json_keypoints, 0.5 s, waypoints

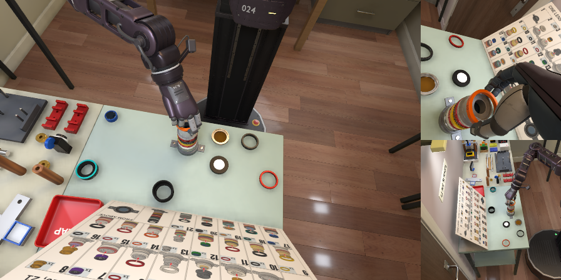R 426 -134 144, 0 0 -100, 74 67 0, 48, tips 12 4 105, 20 64 105, 5 65 105, -8 35 49, -18 34 44. Base. Camera 712 -69 621, -46 0 -89, -16 98 8
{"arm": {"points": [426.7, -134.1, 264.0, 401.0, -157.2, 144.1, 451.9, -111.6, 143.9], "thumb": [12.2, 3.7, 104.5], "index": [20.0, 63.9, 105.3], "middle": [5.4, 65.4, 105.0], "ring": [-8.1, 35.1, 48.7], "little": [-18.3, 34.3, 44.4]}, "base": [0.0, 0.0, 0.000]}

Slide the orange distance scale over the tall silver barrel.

{"arm": {"points": [430.2, -129.1, 250.0, 409.7, -147.8, 130.2, 449.9, -111.8, 129.8], "thumb": [12.9, 10.6, 104.6], "index": [19.3, 58.2, 104.6], "middle": [5.5, 63.5, 104.4], "ring": [-8.2, 35.2, 48.5], "little": [-18.1, 34.3, 44.4]}}
